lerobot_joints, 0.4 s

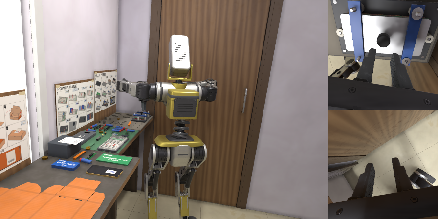R joints 96 31 -96 123 -103 101 -46, 384 -125 124, 28 -27 -92, -68 -74 1, 31. L joints 88 27 -92 71 -86 89 -79, 528 144 87, -8 -3 -100, 84 -55 -4, 27. Torso joints 365. Base. Camera -1261 397 515, 95 -23 -23, -22 -97 7
{"right_j1.pos": 96.3, "right_j2.pos": 30.5, "right_j3.pos": -96.5, "right_j4.pos": 122.9, "right_j5.pos": -103.2, "right_j6.pos": 100.6, "right_j7.pos": -46.4, "right_grip.pos": 28, "left_j1.pos": 88.4, "left_j2.pos": 26.8, "left_j3.pos": -91.5, "left_j4.pos": 71.2, "left_j5.pos": -86.2, "left_j6.pos": 89.1, "left_j7.pos": -78.7, "left_grip.pos": 24, "t1.pos": 365.3, "forward.pos": 0.0, "left.pos": 0.0, "turn_left.pos": 0.0}

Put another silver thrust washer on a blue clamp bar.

{"right_j1.pos": 96.3, "right_j2.pos": 30.5, "right_j3.pos": -96.5, "right_j4.pos": 122.9, "right_j5.pos": -103.2, "right_j6.pos": 100.6, "right_j7.pos": -46.4, "right_grip.pos": 28, "left_j1.pos": 86.5, "left_j2.pos": 37.4, "left_j3.pos": -90.5, "left_j4.pos": 78.9, "left_j5.pos": -82.6, "left_j6.pos": 92.3, "left_j7.pos": -97.2, "left_grip.pos": 24, "t1.pos": 365.3, "forward.pos": 0.0, "left.pos": 0.0, "turn_left.pos": 0.0}
